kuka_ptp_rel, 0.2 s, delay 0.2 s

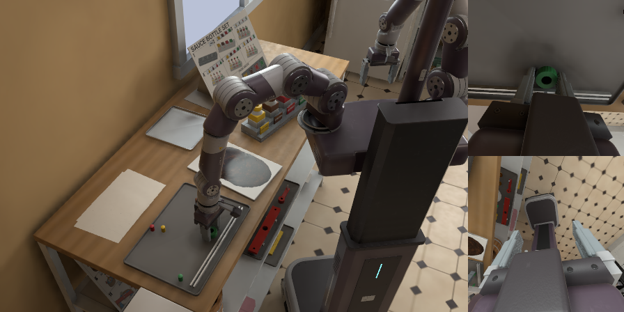R joints -18 8 21 123 0 29 18, 334 -100 262, 0 0 -100, 0 -100 0, 94. L joints 112 55 29 85 -2 12 -60, -84 537 19, 0 -1 -100, 77 -63 1, 41. Torso joints 883. Base. Camera -969 576 1165, 73 -9 -68, -12 -99 0

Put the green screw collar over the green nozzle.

R: PTP_REL {A1 0.06, A2 0.00, A3 0.01, A4 0.02, A5 0.02, A6 -0.03, A7 -0.07}
L: PTP_REL {A1 0.01, A2 -1.23, A3 0.09, A4 0.98, A5 0.56, A6 -0.04, A7 -0.30}
L: GRIP(0.8)
